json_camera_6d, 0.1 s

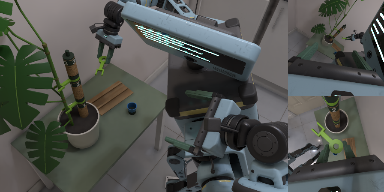R -177 -166 1154, -30 82 49, -75 -52 41, 43. L 87 49 612, -67 -15 72, 42 -88 21, 110. Base. Camera 1226, 2 -64 -77
{"right": {"position": [-0.177, -0.166, 1.154], "rotation": [-0.593, 0.243, -0.767, -0.747, -0.521, 0.413], "gripper": 0.043}, "left": {"position": [0.087, 0.049, 0.612], "rotation": [-0.608, -0.443, -0.659, 0.420, -0.884, 0.207], "gripper": 0.110}, "base": [0.000, 0.000, 0.000]}

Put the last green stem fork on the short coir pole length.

{"right": {"position": [-0.184, -0.174, 1.104], "rotation": [-0.671, 0.182, -0.719, -0.660, -0.587, 0.469], "gripper": 0.038}, "left": {"position": [0.087, 0.049, 0.612], "rotation": [-0.608, -0.443, -0.659, 0.420, -0.884, 0.206], "gripper": 0.110}, "base": [0.000, 0.000, 0.000]}
